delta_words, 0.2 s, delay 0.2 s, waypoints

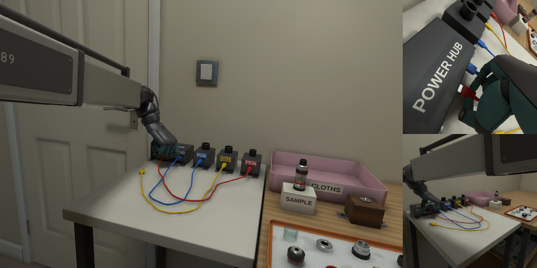R -116 284 798, -11 99 4, 92 12 -38, 0, tips 17 34 105, 19 60 103, 7 32 70, -8 29 64, -17 31 57. Base. Camera 302, 1 22 98, 100 -6 0

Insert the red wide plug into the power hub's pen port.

R right 1 away 7 tipaway 0 open 1t502513493i502490494m500500501r500500499l501500501 B500500500
